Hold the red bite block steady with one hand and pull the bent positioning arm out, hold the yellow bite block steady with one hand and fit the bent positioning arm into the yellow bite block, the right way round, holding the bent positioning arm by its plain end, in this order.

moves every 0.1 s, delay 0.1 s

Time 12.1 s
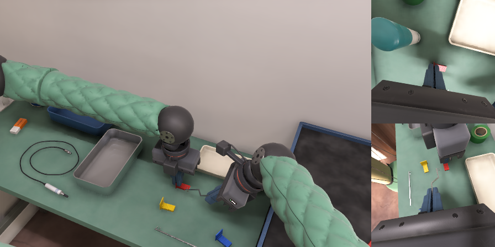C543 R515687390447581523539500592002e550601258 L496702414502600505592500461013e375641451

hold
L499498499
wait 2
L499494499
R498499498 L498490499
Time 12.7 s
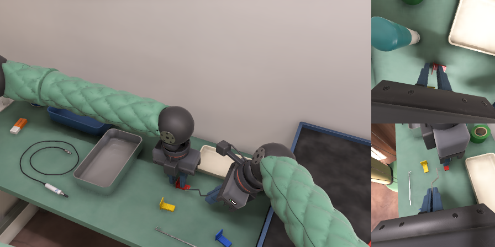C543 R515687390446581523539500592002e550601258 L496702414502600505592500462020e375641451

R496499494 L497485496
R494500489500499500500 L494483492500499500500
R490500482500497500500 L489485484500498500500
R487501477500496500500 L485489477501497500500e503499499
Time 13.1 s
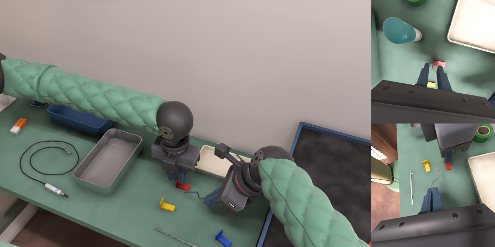C543 R514688388446581522538500592002e550597257 L495696412502600505593500462020e374639452

R485502473500496500500 L482493471501496500500e502502498
R486502473500497500500 L482497470500496500500e501507497
R489501479500497500500 L485499477
R492500487 L490499485500499500500
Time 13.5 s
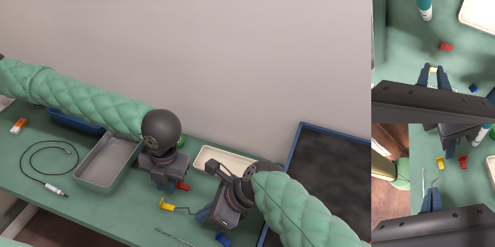C543 R508689377445581520533500594002e549583256 L488694401502600506594500467020e373640452

R496500494 L495499492
L498498497499499501500
R499499499
L499498500500500500500
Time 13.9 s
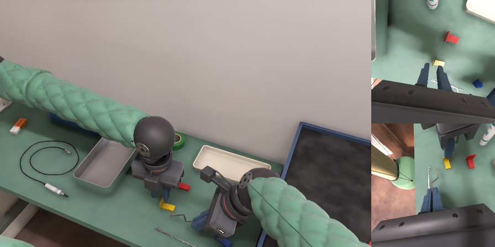C543 R507690374445581519532500595002e548579256 L486694397502600505595500469020e373641452

L498499500
L499503499
L499507499
L500511500
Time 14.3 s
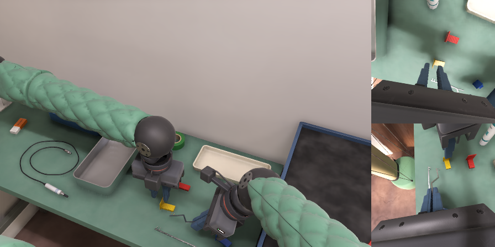C543 R507690374445581518532500595002e548579256 L486695397501600505595500469020e373641452

L500513500500501499500
L499511499
L498506500
L498504500
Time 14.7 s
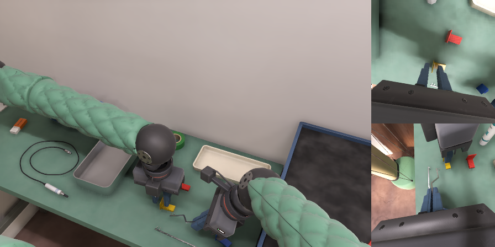C543 R507690374445581518532500595002e548579256 L486700397502600505595500468020e372644451

L499502499
L499500499
hold
L499499500500500500480
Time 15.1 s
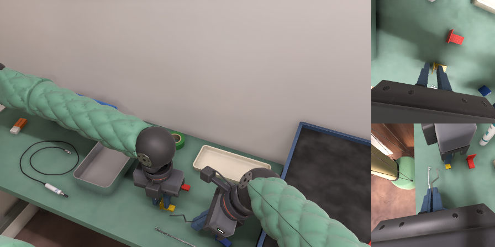C543 R507690374445581518532500595002e548579256 L486702397502600505595500468020e372645451

hold
hold
hold
hold
hold
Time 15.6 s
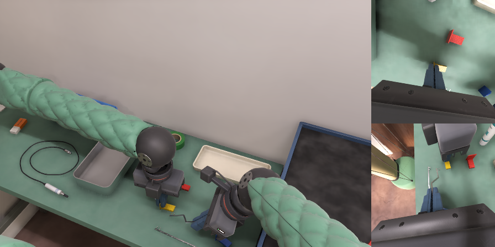C543 R507690374445581518532500595002e548579256 L486702397502600505595500468001e372645451

L499496499500500499500
L498493499499500497500
R497498500 L498492500497500491500
R496498502 L498493500496500487500e478510507
R494498505 L498495500495500485500e474513507
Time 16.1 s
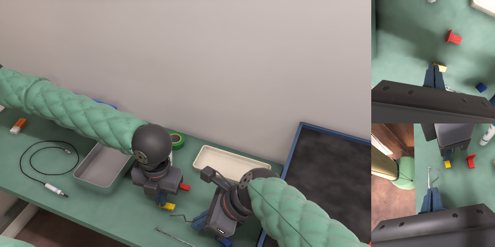C543 R506690374445581519532500595002e548579256 L486700397509600503594493468001e368646452

R494498506 L498495500494500483500e471518505
R494498506 L498495500494500482500
R494498505 L498494500495500483500
R494499504 L498496499495500486500
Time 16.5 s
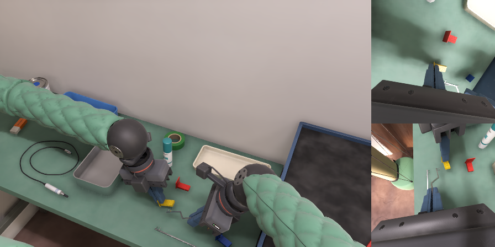C543 R504690377445581518532500595002e549584256 L486698397532594495590468469001e355653455

R496498503 L498496499496500490500
R498498503
R500498504
R500499503
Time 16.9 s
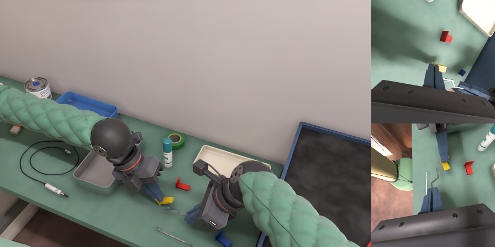C543 R503690379445581518532500595002e549588256 L485697397546588490584453472001e346659455

R500499502
R500498501 L498498499500500499500
R499498501500499500500
hold
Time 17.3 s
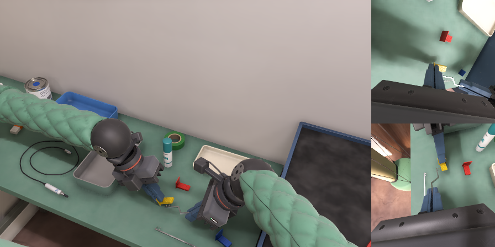C543 R504690380445581518532500595002e549590257 L485697397546588490584453472001e345659455

hold
hold
R499498500501501499500
hold
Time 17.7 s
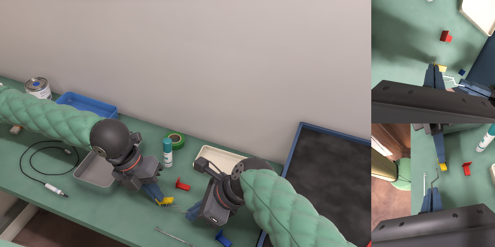C543 R503690380445581518531500595002e549591257 L485697397547588490583453472001e345660455

R499498501
R500498501
R500498501
R500498502500501500500
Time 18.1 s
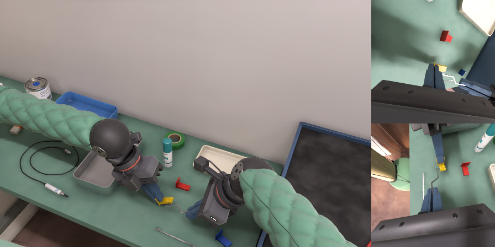C543 R504690381445582519532499595002e549591257 L485697397547588490583453472001e345660455

R500498504
R501498505501501499500
R502498507501502499500
R502498508
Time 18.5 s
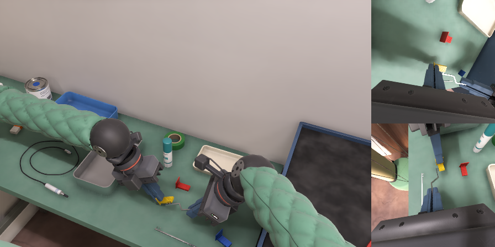C543 R504690382445582518531500595002e550594257 L485697398547588491584453472001e345660455

R502498509502503499500
R503497508503504499500
R502497507
hold
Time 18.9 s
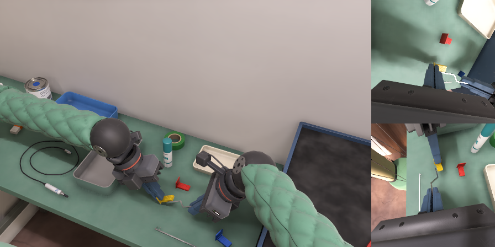C543 R505690385445582518532500595003e550599257 L486697398547588492584453473001e345659455

R499498501502503499500 L498499495
R498498497501502500500
R497498496501501500500
R497498495
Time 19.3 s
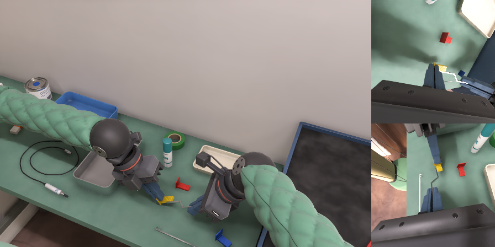C543 R505690384445582519532500595002e550597257 L485697398547588491584453472001e345660455

R498498496
R498498497500500500500
hold
hold
hold
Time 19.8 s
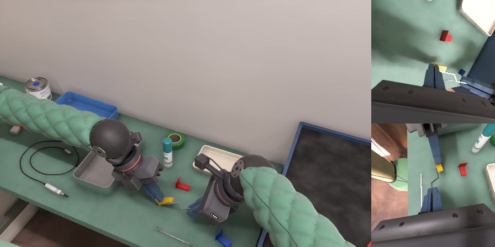C543 R504690383446582519532499595002e550594257 L485697397547588490583453472001e345660455

R499498500500500500522
hold
hold
hold
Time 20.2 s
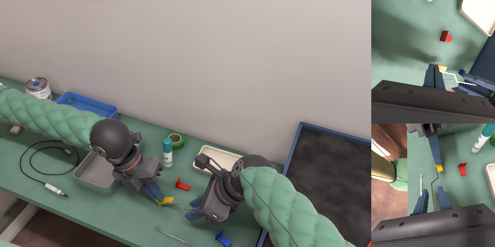C543 R504690383446582519533499595024e550594257 L485697397547588490583453472001e345660455

R500497499
R503492498
R507485496 L499498500500500501500
R513476494 L499499500501500503500
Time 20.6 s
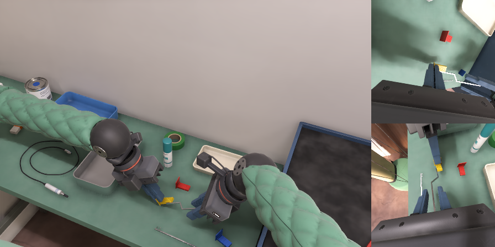C543 R505688383445582519532499595024e549593257 L485697397546588490584453472001e345660455

R517468493 L499500499502500505500
R515463494 L499500499504499509500
R512463495 L500501499505499512500e530482498
R508469496 L501501500505499514500
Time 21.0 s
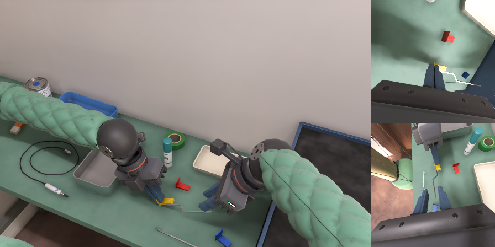C543 R512674380446582520533499595024e548576255 L485698397537593494588463471001e350657455

R504479497 L500501500505498515500
R501488498 L500500500505498515500
L500501500506499514500
L500502500505499512500
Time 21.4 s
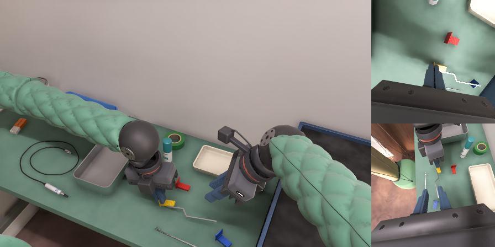C543 R515667379446582519532499595024e545568254 L486699398515599502595486471001e363649453

L499502499504499511500
L499502500503499507500
L499503500
L498502499501500501500
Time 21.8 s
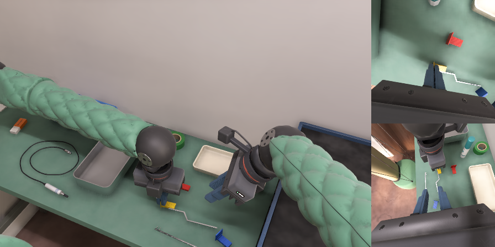C543 R515667379445582519532499595024e545568254 L486701398502600508596500472001e372645450

L498500499500500501519
L499499499500500500500
hold
hold
